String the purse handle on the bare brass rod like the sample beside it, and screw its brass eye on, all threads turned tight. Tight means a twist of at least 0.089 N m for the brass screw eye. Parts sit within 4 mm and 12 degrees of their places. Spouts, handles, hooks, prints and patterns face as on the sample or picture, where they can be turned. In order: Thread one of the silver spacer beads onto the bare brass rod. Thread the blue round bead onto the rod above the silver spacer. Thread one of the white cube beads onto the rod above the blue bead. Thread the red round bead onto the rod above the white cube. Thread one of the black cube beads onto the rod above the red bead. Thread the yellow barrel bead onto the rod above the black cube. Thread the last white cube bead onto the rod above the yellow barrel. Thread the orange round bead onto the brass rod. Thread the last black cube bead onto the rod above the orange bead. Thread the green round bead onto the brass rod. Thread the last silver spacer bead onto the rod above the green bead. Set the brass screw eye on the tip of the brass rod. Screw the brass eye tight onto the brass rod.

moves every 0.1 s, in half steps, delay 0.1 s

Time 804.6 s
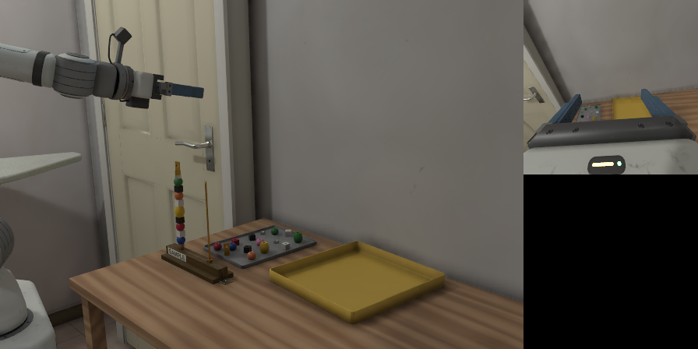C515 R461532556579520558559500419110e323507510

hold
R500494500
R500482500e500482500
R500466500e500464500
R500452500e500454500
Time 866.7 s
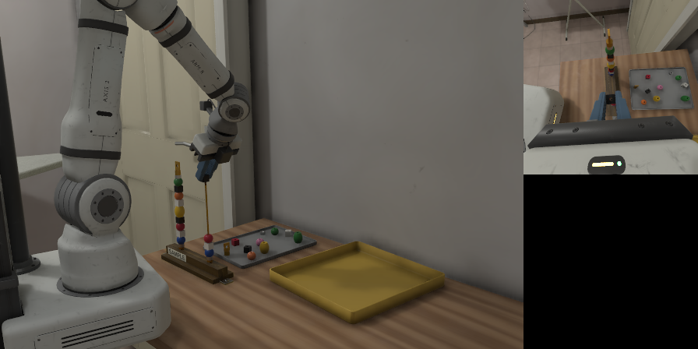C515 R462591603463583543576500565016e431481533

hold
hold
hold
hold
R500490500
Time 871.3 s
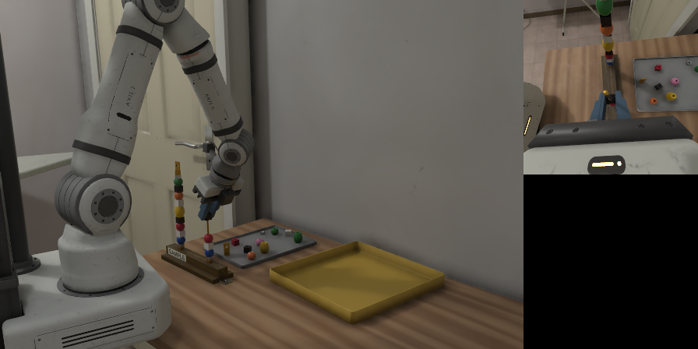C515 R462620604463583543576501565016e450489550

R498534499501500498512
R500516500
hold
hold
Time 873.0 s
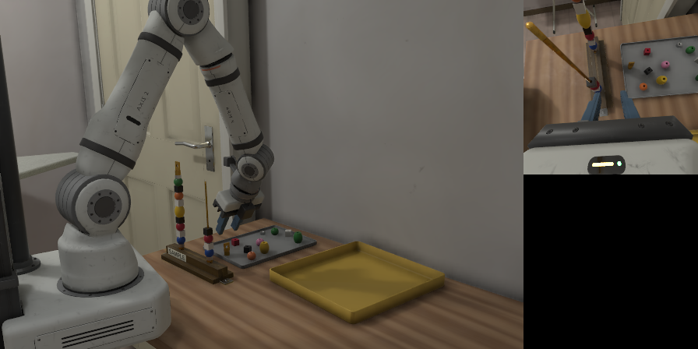C515 R476625604467583545581500559035e459493551

R556536582498524499500
R554538581498526499500
R554540581498526499500
R551540579499526497500
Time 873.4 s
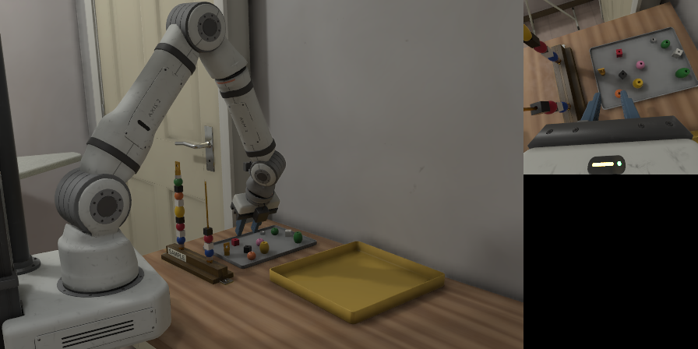C515 R488633620475584548589501545035e466502561

R549538575499524497500
R538530559498520499500
R527520542498514499500
R513510520501508498500
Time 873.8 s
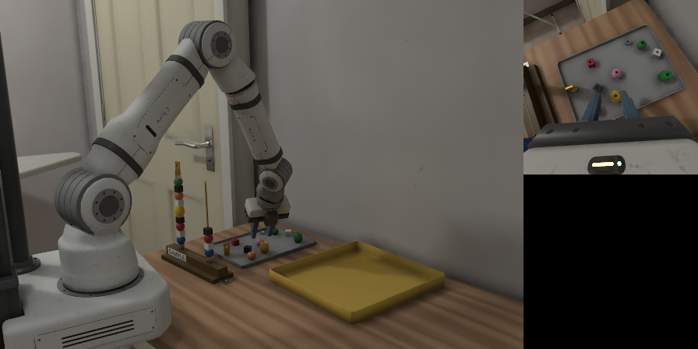C515 R497640634483585550595501531035e471511571

R504502508
R500500500
hold
hold
R500510500
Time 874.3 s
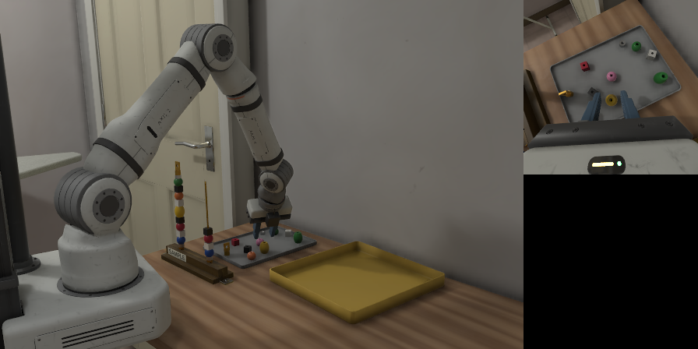C515 R498641636485585551596500528035e471512572

R501522498
R501534498
R500536500
R500532500
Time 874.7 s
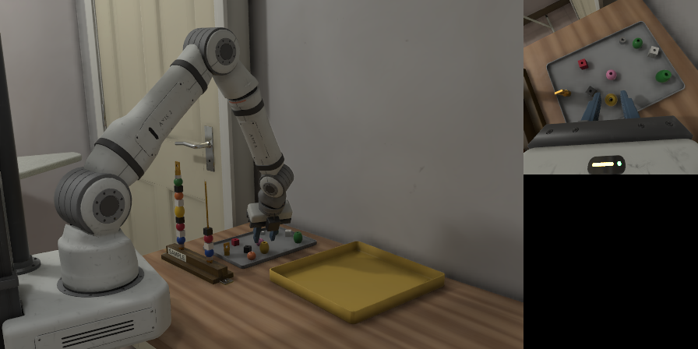C515 R498646636485585551596500529035e474516574

R500524500
hold
R500504500
hold
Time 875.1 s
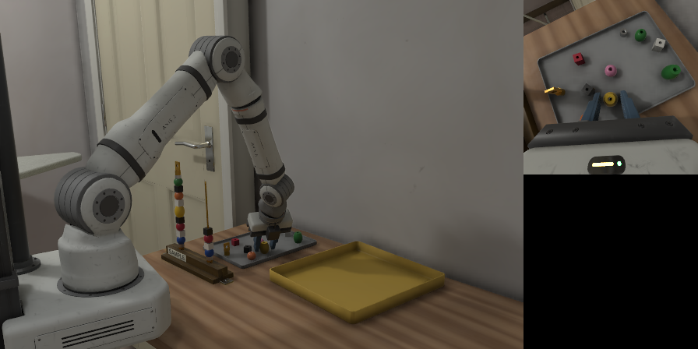C515 R498650636485585551596500528035e475519576

R500500500500500500486
hold
hold
hold
hold
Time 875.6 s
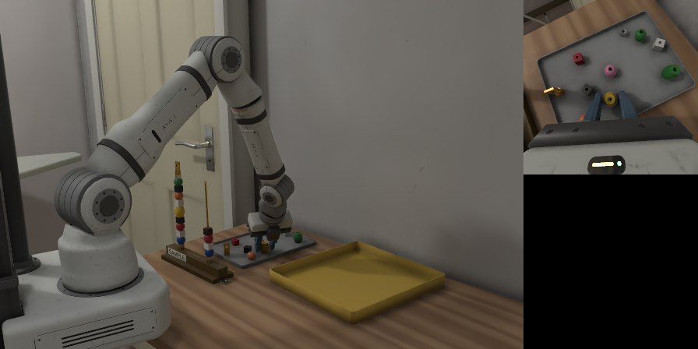C515 R498650636485585551596500528025e475519576

hold
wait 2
R500482500
R498464499
R495448489500498500500
